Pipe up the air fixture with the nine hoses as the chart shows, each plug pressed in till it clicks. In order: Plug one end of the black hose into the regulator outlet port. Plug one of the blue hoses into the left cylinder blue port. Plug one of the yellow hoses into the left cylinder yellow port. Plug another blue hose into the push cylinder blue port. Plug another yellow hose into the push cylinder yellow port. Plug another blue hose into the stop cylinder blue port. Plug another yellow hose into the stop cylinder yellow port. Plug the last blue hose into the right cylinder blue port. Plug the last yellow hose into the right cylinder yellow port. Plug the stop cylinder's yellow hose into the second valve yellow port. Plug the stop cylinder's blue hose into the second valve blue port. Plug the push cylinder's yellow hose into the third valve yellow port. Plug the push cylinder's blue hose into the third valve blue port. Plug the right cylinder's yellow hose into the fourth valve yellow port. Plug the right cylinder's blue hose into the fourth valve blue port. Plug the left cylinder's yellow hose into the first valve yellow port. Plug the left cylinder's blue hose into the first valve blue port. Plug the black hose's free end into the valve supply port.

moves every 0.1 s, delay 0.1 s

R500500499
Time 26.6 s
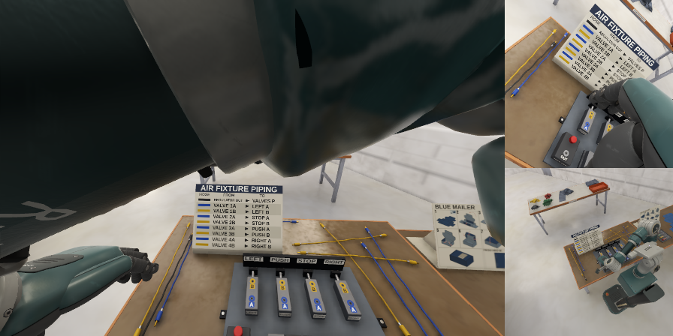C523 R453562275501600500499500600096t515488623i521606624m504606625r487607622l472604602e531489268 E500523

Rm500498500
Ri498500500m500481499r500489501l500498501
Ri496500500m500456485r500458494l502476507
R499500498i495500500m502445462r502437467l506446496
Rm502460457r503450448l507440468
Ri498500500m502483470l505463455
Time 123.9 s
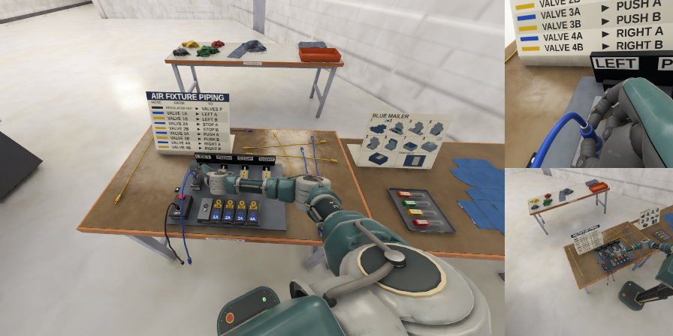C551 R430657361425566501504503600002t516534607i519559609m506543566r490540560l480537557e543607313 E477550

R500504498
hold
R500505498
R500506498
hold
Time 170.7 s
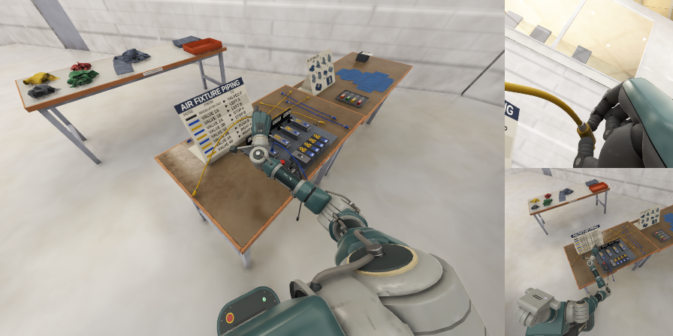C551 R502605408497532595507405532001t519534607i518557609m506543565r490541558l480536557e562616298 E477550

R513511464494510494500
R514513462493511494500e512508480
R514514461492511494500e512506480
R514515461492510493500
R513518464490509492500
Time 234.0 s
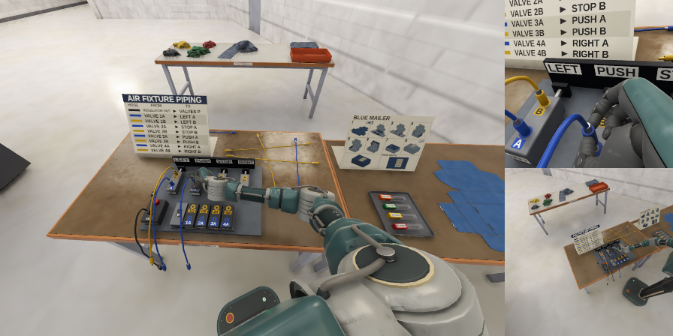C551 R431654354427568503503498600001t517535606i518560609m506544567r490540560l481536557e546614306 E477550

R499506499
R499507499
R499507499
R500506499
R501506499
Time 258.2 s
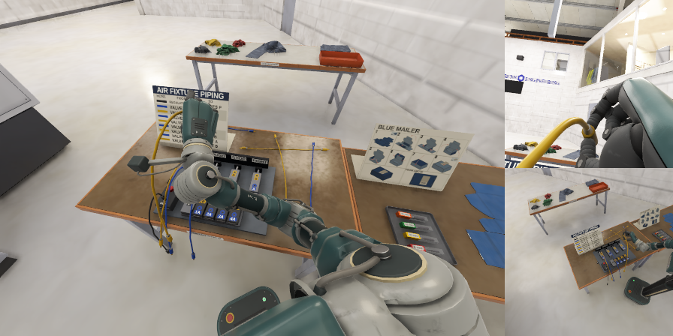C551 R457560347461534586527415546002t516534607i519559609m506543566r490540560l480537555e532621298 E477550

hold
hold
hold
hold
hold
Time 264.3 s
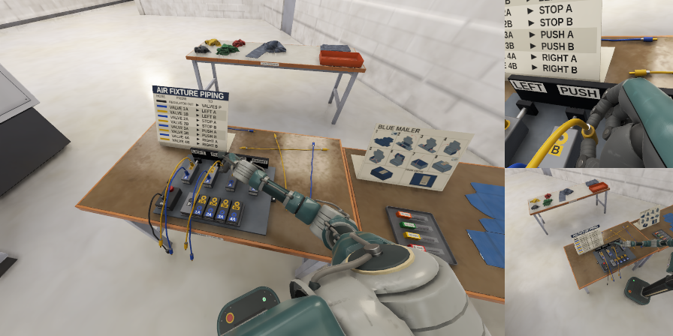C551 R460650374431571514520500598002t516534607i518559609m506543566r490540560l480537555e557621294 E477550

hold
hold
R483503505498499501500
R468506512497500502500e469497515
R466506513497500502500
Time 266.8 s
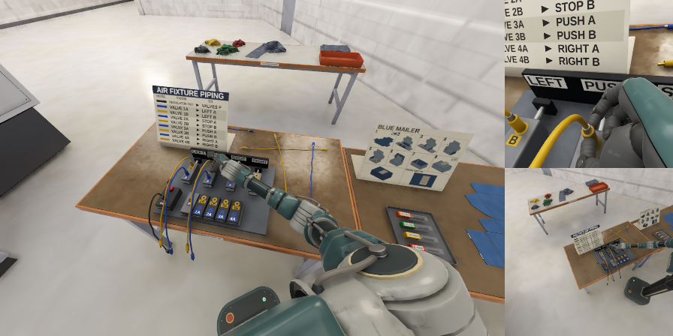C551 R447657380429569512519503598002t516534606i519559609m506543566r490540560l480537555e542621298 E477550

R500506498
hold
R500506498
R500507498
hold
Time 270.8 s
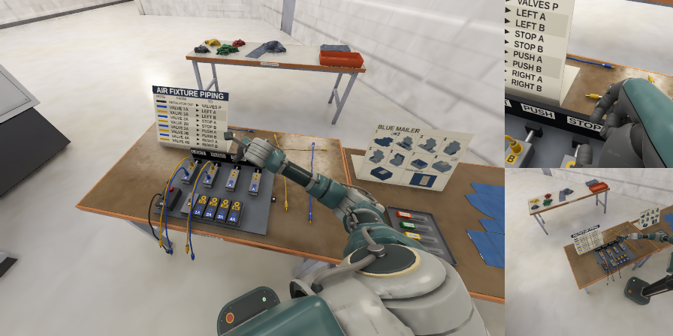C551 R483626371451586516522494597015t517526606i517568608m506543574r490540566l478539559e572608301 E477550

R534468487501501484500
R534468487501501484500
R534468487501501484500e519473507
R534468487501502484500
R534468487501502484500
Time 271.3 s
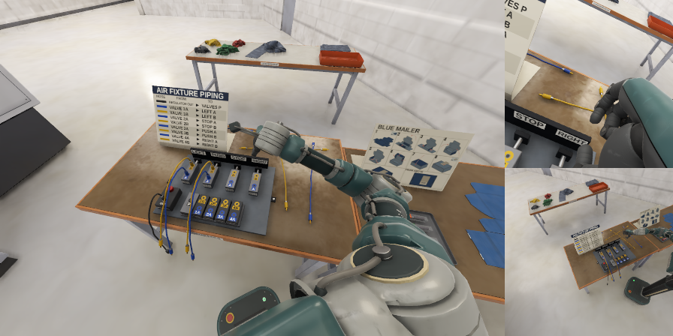C551 R503609365478595520521485597015t517526606i517568608m506543574r490540566l478539559e582596304 E477550

R534468487501501484500
R534468487501501484500
R534468486501501484500
R532470487501502485500
R520481492501501491500
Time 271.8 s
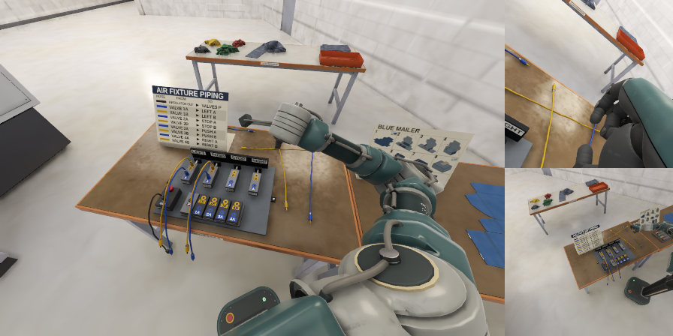C551 R522593359506597523517476596015t517526606i517568608m506543574r490540566l478539559e590583305 E477550

hold
R499499499500500499500
hold
hold
B500501499
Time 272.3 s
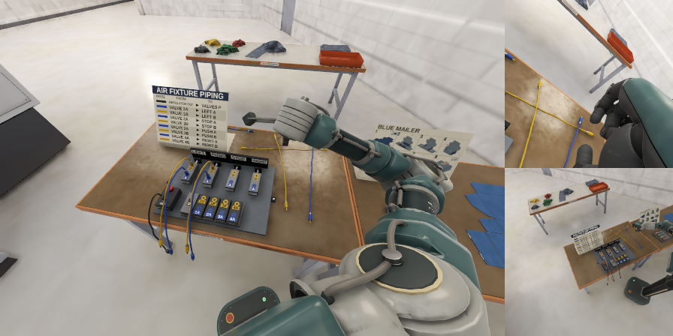C551 R526590358512596524517475595015t517526606i517568608m506543574r490540566l478539559e592580305 E477550

B502505496
B504512490
B508521482
B511531474
R497499498 B514539467
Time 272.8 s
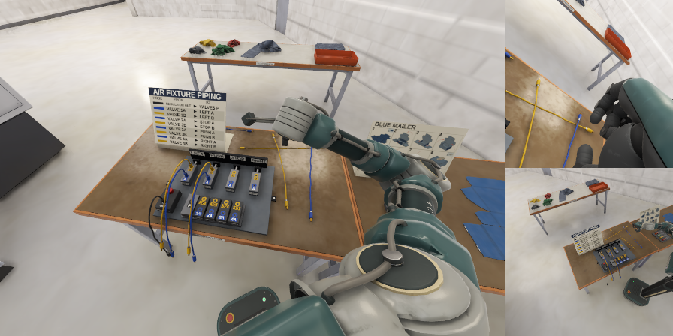C551 R525590358511597523517475595015t517526606i517568608m506543574r490540566l478539559e591580307 E477550

B517545462
B519551457
B522556452
B523560448
B525563446
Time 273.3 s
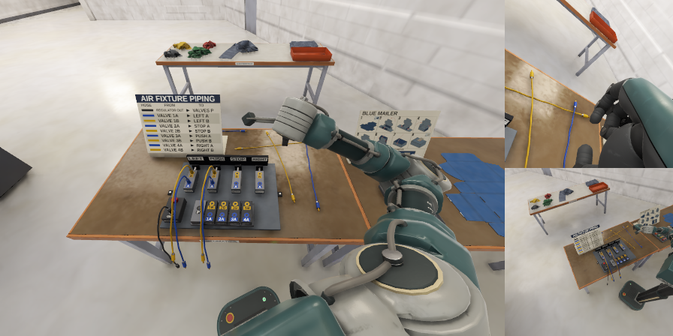C551 R526590358511596524517475595015t517526606i517568608m506543574r490540566l478539559e593580308 E477550

B525564444
B526564444
B525564445
B524562447
B523558449
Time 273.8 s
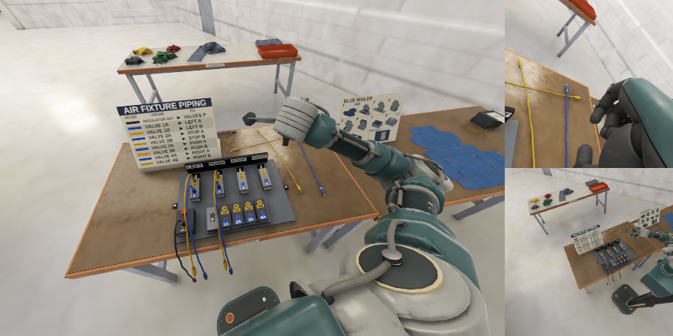C551 R526590358512597523517475595015t517526606i517568608m506543574r490540566l478539559e594580308 E477550

B521554453
B519549458
B516543464
B513535470
B510527477
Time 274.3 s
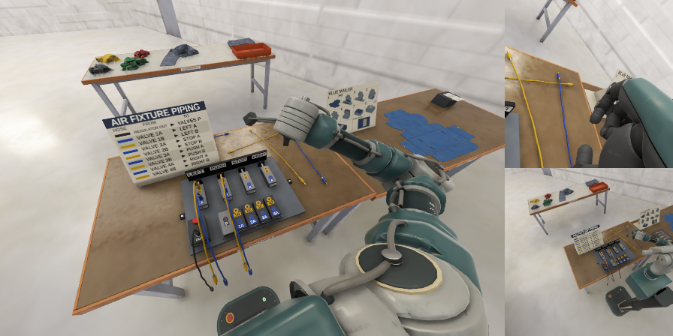C551 R527590358512597523517475595015t517526606i517568608m506543574r490540566l478539559e594579306 E477550

B506518484
B503510491
hold
hold
hold
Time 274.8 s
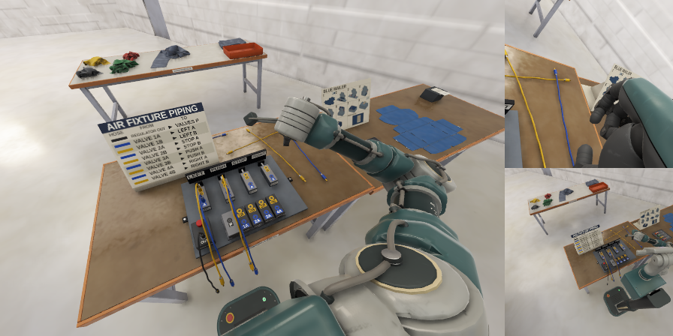C551 R527590358511597524517475595015t517526606i517568608m506543574r490540566l478539559e593579305 E477550

hold
hold
hold
hold
hold
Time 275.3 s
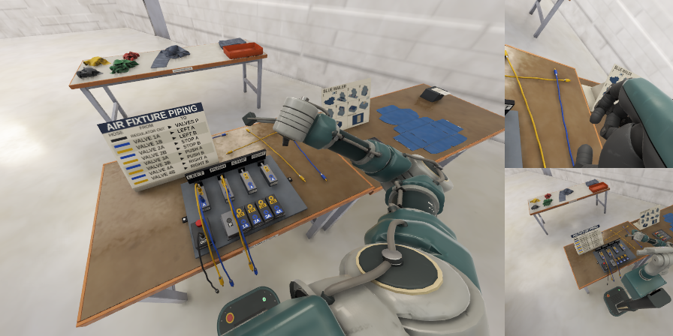C551 R526590358512596524517475595015t517526606i517568608m506543574r490540566l478539559e592580305 E477550

R515511508497505499500
R531522517495509498500
R539526521494511498500
R539526520494512498500
R538526520494512497500
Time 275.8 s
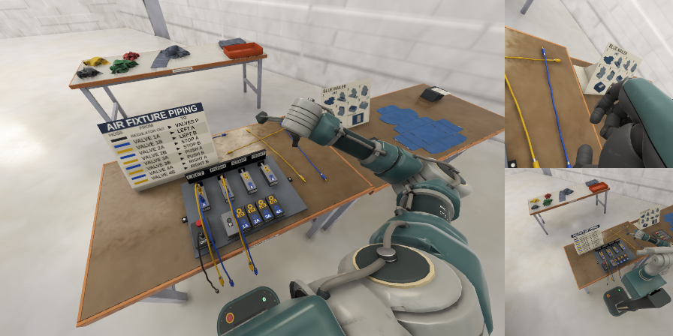C551 R539599365516598514529482594015t517526606i517568608m506543574r490540566l478539559e596578301 E477550

R538526520494511497500
R537526521494511498500
R538526521494511498500
R538526520494511497500
R538526520494511497500e495504504
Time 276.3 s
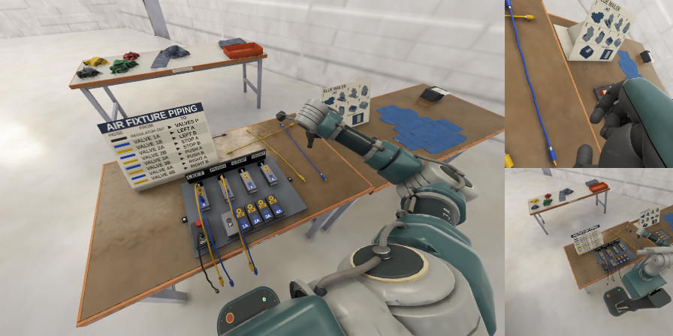C551 R560614377522598497547492588015t517526606i517568608m506543574r490540566l478539559e598578299 E477550

R537527519495512497500e492506506
R537529516495512497500e490509507
R533535509494511497500e490510506
R529540501494510496500e490512504
R523543492495508496500
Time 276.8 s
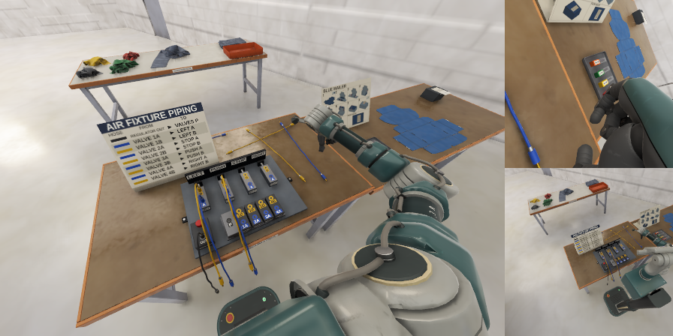C551 R580632385525595481565499576015t517526606i517568608m506543574r490540566l478539559e594582301 E477550

R517544485495507495500
R514545483493506493500
R512546484491506492500
R509543488489505490500
R505535492488503489500
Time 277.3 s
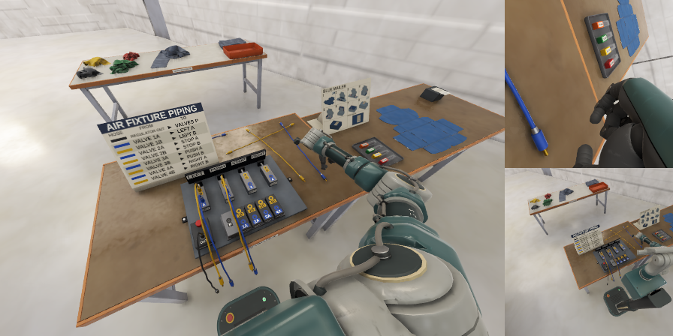C551 R589656378532588464574500567015t517526606i517568608m506543574r490540566l478539559e588591302 E477550

R501519496493502493500
R500505497498501497500
hold
hold
hold
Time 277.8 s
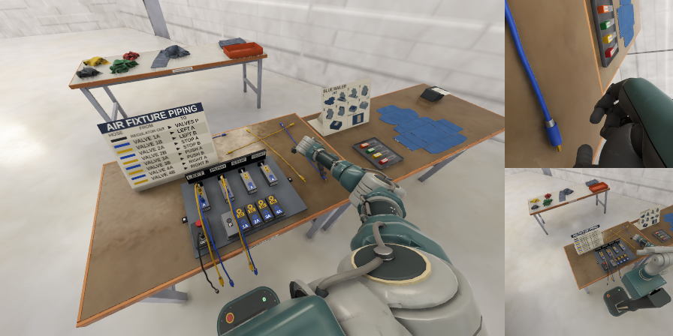C551 R591663376539581455576500565015t517526606i517568608m506543574r490540566l478539559e580596305 E477550

hold
R498499500
hold
hold
hold
R499503499497499496500
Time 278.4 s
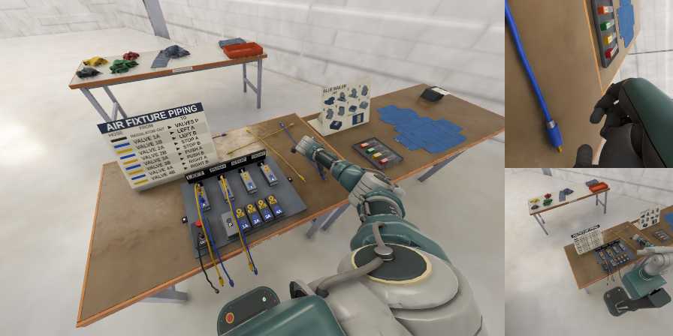C551 R590663376539581456576500565015t517526606i517568608m506543574r490540566l478539559e579596306 E477550

R499509499493498492500
R497517500492498491500
R498520499493499492500
R499513498496499495500
hold
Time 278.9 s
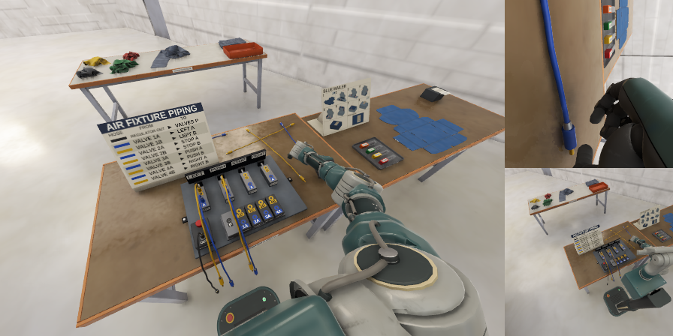C551 R590670376548571448574498567015t517526606i517568608m506543574r490540566l478539559e568600310 E477550

hold
hold
hold
hold
R497504499
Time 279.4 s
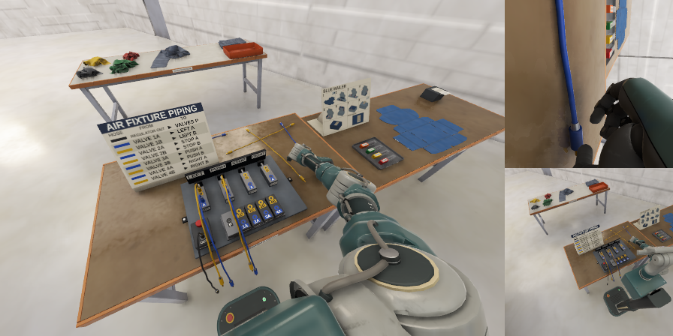C551 R591671376550569448574498568015t517526606i517568608m506543574r490540566l478539559e566600310 E477550

R495509500
R495510499
R498507498
R500503498
hold
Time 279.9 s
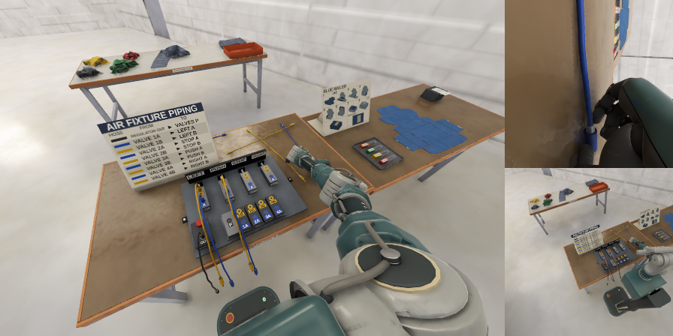C551 R589675377550569448574497568014t516526606i517568608m506543574r490540566l478539559e562602312 E477550

hold
Rt501502501i500497500
Rt502504501i501495501
hold
R499502497500501500500i501495500
Rt501502500i500495500
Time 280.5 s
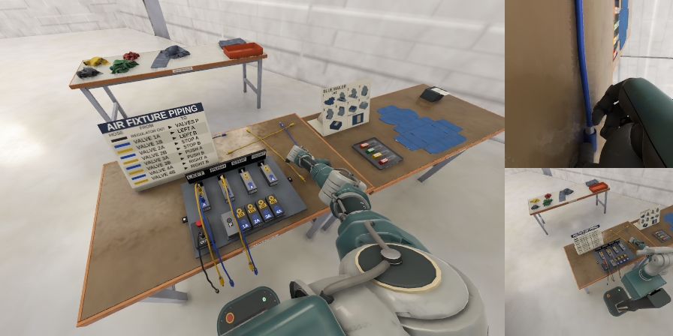C551 R590674377550569448574497568010t516529606i518565608m506543574r490540566l478539559e562602312 E477550

Rt501502500i500495500
Rt501503500i501495500
Rt501503500i501495500
Rt501503500i501495500
R498502497t502507497i502492496m500500499r500501499
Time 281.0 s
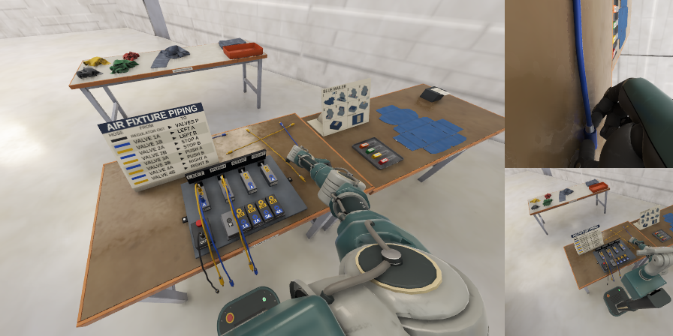C551 R590674377550570448574497567005t517532606i518561608m506543574r490540566l478539559e561602312 E477550

R498501497t503516491i504484490m500500497r500500497l501500498
Rt504523485i505478484
Ri505479486m500500497r500500497l501501497
Rt504524485i505478485m500500497r500500497
Ri505477485m500500497r500500497l500500498
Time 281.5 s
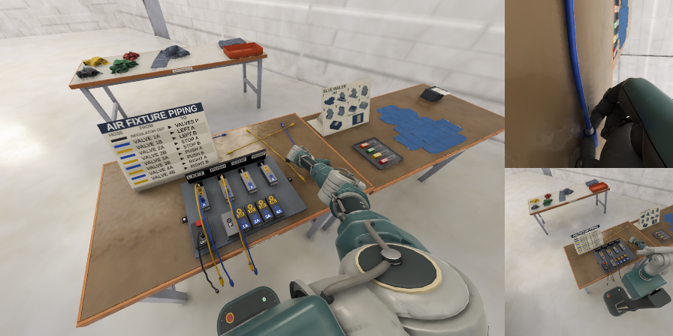C551 R589674377550569448574497567002t516534606i518560607m507543571r490540563l479539557e561602312 E477550

Rm500500497r500500497l500500498
hold
Rt505523484i505477484m500500497r500501498l502497501
Rt505523483m500500498
hold
hold
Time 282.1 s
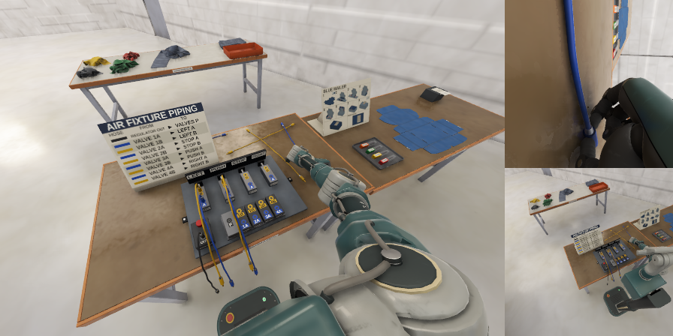C551 R589674377550569448574497567002t516534607i518559608m507543565r490540559l480537555e561602312 E477550

hold
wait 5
R500492495500499501500
R500481494501499502500
R501468494505499501500
R499461495508499498500
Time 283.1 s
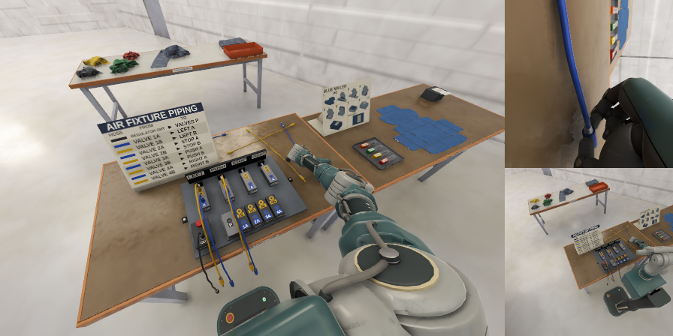C551 R589671376549570449573498568002t518534607i518559608m507543565r490541559l480537555e567601310 E477550

R497461498511499495500e526486494
R495464501513499493500
R495467502514499492500
R496469502515498491500
R497470502515498491500
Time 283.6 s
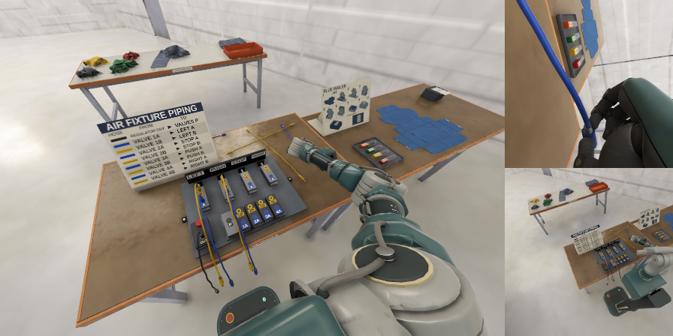C551 R588652377557575466571477567002t518534607i518559608m507543565r490541559l480537555e581595306 E477550

R497470502515499491500
R497471505514499491500
R499472507514500491500
R502473510515500490500
R503474512515500490500
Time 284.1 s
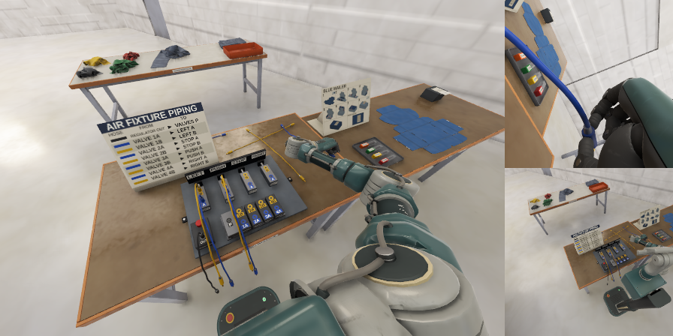C551 R587636381569571488563448558002t518534607i518559608m507543565r490541559l480537555e584592305 E477550

R504475513515501491500
R505475514515501491500
R506475515515500491500
R506475515514500491500
R505475515515501491500e490496509
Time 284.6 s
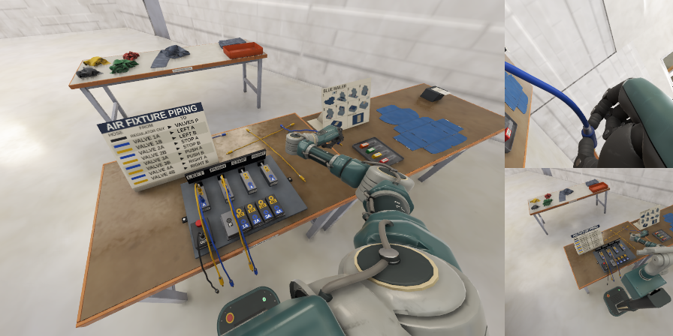C551 R591622390580559506553425539002t518534607i518559608m507543565r490541559l480537555e582591307 E477550

R505475514515501490500e488496511
R505475514515501490500
R504473514515500491500
R501466512515497493500
R498459508514495495500
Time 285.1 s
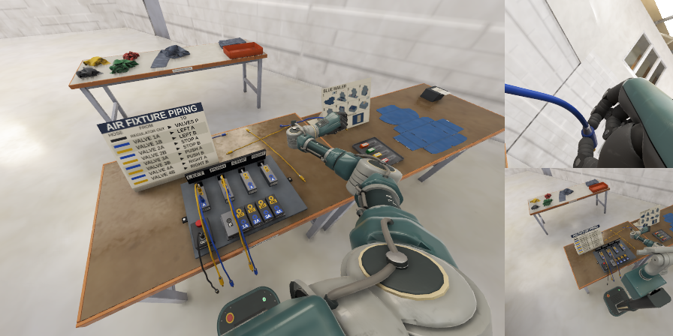C551 R594608399589541519539409515002t519534607i518559608m507543565r490541559l480537555e576589312 E477550

R494454503512493498500
R491451500510491500500
R489451497508490501500e519481496
R488452496507489502500e518480496
R487452496507489502500e515482496
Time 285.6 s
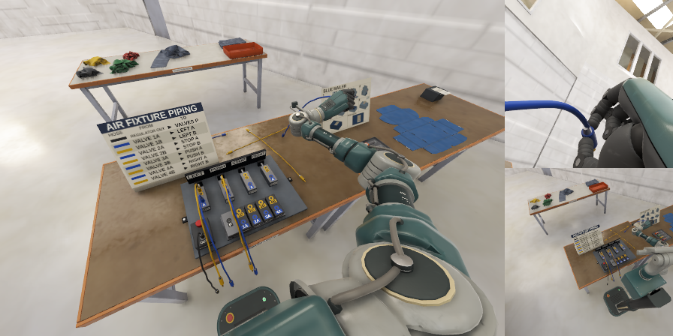C551 R590584402586533539536407501002t519534607i518559608m507543565r490541559l480537555e583581312 E477550

R485453496508489502500
R479457493507488503500
R471463489505487503500
R463474485503486502500
R458483483502486502500
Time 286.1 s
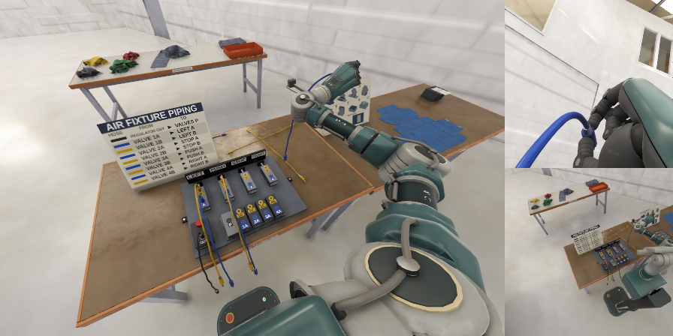C551 R579561400573532560541409499002t519534607i518559608m507543565r490541559l480537555e590574309 E477550

R456490482501487502500e500497501
R455492482501487502500
R455493481501487502500
R455493481500487502500
R455493481500487501500
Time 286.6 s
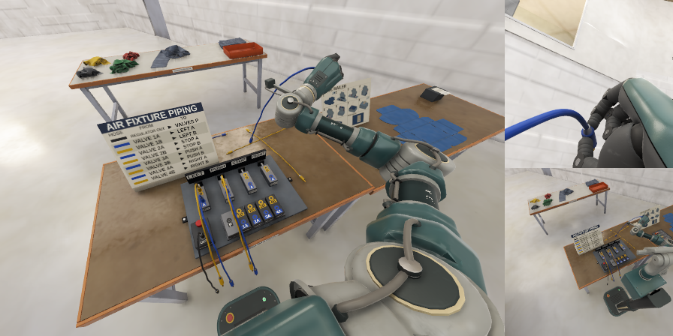C551 R556555392554533577543410507002t519534607i518559608m507543565r490541559l480537555e590573310 E477550

R455493481500487502500
R455493481500487502500e488503508
R455492481501487502500e487502509
R455493482501487502500e485503510
R456493482500487502500
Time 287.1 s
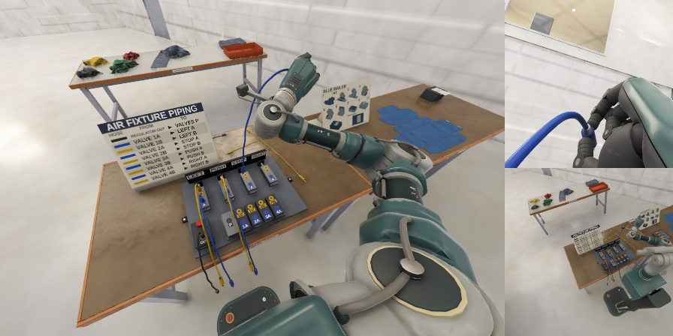C551 R531551382533534588543412518002t519534607i518559608m507543565r490541559l480537555e583576314 E477550

R456493481500487502500
R455493481500487502500
R455493481500487502500e478503511
R455493482500487502500e477500511
R456493481500487502500
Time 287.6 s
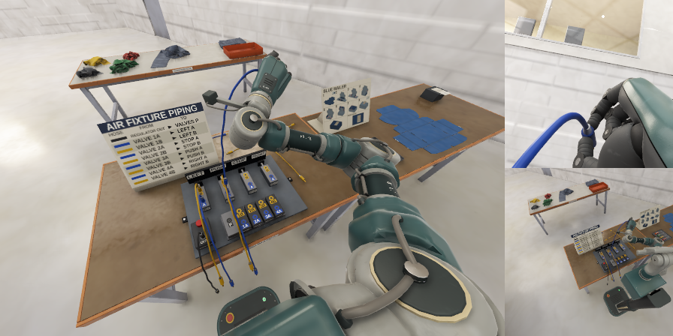C551 R507548373510535593541413528002t519534607i518559608m507543565r490541559l480537555e571578320 E477550

R456493481500487502500
R455493481501487502500
R455493481501487502500e474500508
R456493482500487502500
R457492482500487502500
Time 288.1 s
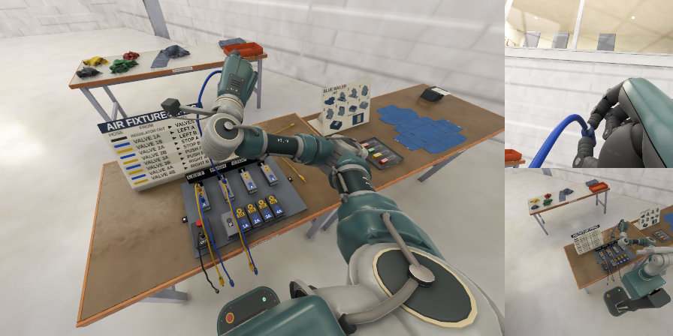C551 R482544363486534593536414537002t519534607i518559608m507543565r490541559l480537555e556580325 E477550

R459493483500487502500
R463494484500489502500e478500503
R469495486500491501500e483498503
R474496488500492501500e487499502
R480497491500494501500
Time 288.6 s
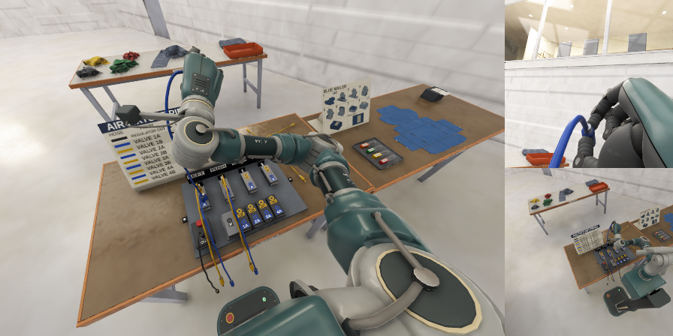C551 R461541355466533588530415544002t519534607i518559608m507543565r490541559l480537555e542580328 E477550

R485497493500496501500
R490498495500497501500
R494499496500498500500
hold
hold
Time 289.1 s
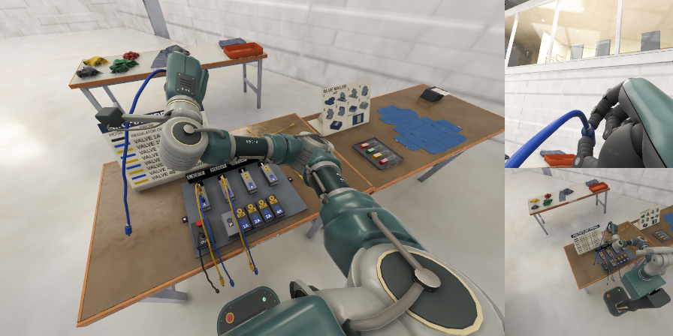C551 R454540352459533585528416546002t519534607i518559608m507543565r490541559l480537555e537580328 E477550

R499499498
hold
hold
hold
R499500497
